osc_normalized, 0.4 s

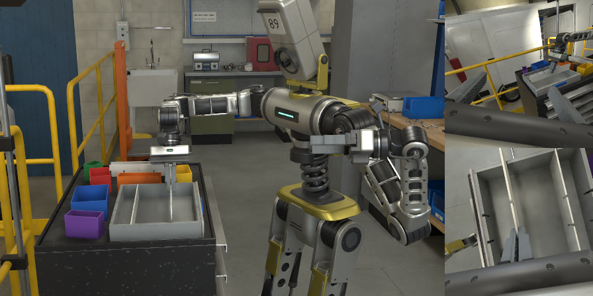R 481 -48 87, 17 38 -91, 91 -41 0, 3. L 301 361 286, 75 -66 -7, -63 -66 -41, 110. Base. Camera 1042 1211 586, -48 -83 -27, -86 50 0

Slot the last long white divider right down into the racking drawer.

[0.000, 0.002, -0.055, 0.005, -0.018, 0.001, 1.00, 0.000, 0.000, 0.000, 0.000, 0.000, 0.000, -1.00, 0.000, 0.000, 0.000]
